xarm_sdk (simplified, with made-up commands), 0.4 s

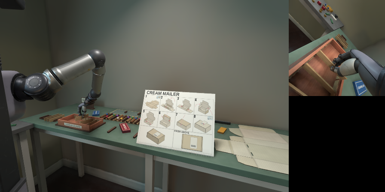R 416 -228 63, -3 9 -100, 51 86 6, 0, tips 12 33 104, 20 45 105, 5 45 105, -8 36 47. Base. Camera -627 -513 411, 97 -14 -20, -14 -99 1
arm.set_servo_cartesian([416.4, -228.4, 63.4, 176.5, -3.9, 149.6])
arm.set_gripper_position(0)
arm.move_thumb(12.5, 33.0, 103.7)
arm.move_index(20.0, 44.9, 104.9)
arm.move_middle(5.4, 45.3, 104.7)
arm.move_ring(-8.1, 35.5, 47.3)
base.move(0.0, 0.0, 0.0)

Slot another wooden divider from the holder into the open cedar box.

arm.set_servo_cartesian([417.5, -227.8, 53.0, 176.3, -2.3, 149.6])
arm.move_thumb(13.4, 41.5, 100.9)
arm.move_index(18.9, 41.1, 103.2)
arm.move_middle(4.7, 41.9, 102.8)
arm.move_ring(-8.1, 34.8, 48.1)
base.move(-0.2, -0.1, 0.0)
